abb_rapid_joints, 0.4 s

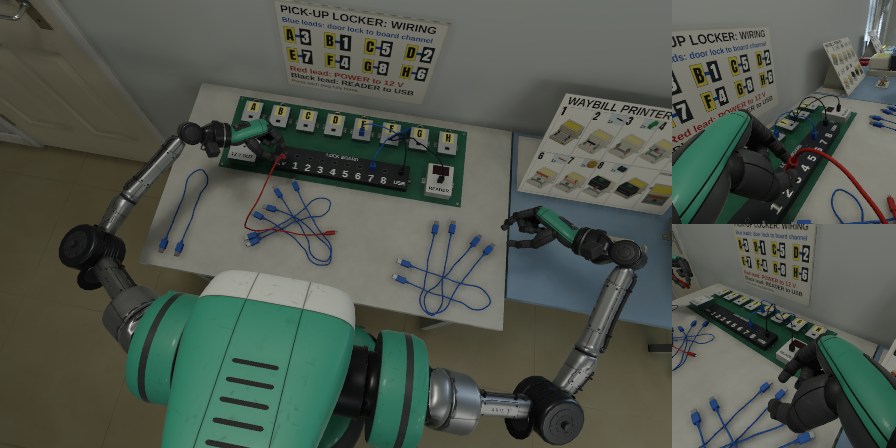R joints -1 73 35 88 121 -89 -11, 420 -435 221, -19 60 -78, 93 35 4, 11, tips 15 28 124, 15 66 125, 7 43 74, -10 40 66, -21 40 59. L joints 72 60 -59 95 124 -50 -15, 549 134 184, -15 -61 -78, -75 58 -31, 1, tips 15 -36 124, 16 -59 126, 7 -44 67, -10 -42 59, -21 -40 54. Torso joints 207. Base. Camera 98 -89 1061, 31 6 -95, 17 -98 0
T_ROB_R: MoveAbsJ [-1.5,72.7,34.9,88.2,120.6,-89.1,-10.8], vmax, fine, tool0;
T_ROB_R: g_MoveTo 11.3;
T_ROB_R: Set_thumb [14.9,28.2,124.2];
T_ROB_R: Set_index [15.2,65.7,125.4];
T_ROB_R: Set_middle [6.7,43.4,74.1];
T_ROB_R: Set_ring [-9.7,40.1,65.9];
T_ROB_R: Set_little [-21.0,39.6,59.5];
T_ROB_L: MoveAbsJ [71.9,60.1,-58.6,95.1,123.5,-49.8,-15.4], vmax, fine, tool0;
T_ROB_L: g_MoveTo 0.9;
T_ROB_L: Set_thumb [15.0,-35.5,124.2];
T_ROB_L: Set_index [15.6,-58.6,126.1];
T_ROB_L: Set_middle [6.8,-44.3,66.8];
T_ROB_L: Set_ring [-9.8,-41.8,59.4];
T_ROB_L: Set_little [-21.3,-40.3,53.7];
Set_torso [207.0];
Set_base [0.0,0.0,0.0];

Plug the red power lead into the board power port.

T_ROB_R: g_MoveTo 11.6;
T_ROB_R: Set_thumb [15.0,28.1,124.2];
T_ROB_R: Set_index [15.2,65.5,125.3];
T_ROB_R: Set_middle [6.6,43.7,73.7];
T_ROB_R: Set_ring [-9.8,40.2,66.0];
T_ROB_R: Set_little [-21.1,39.5,59.1];
T_ROB_L: MoveAbsJ [73.4,53.1,-63.3,79.0,119.2,-51.4,-1.7], vmax, fine, tool0;
T_ROB_L: g_MoveTo 0.0;
T_ROB_L: Set_thumb [16.5,-46.5,121.2];
T_ROB_L: Set_index [17.2,-47.8,123.0];
T_ROB_L: Set_middle [6.8,-44.4,64.3];
T_ROB_L: Set_ring [-9.8,-42.3,57.5];
T_ROB_L: Set_little [-21.5,-41.0,52.0];
Set_base [0.0,0.1,0.0];
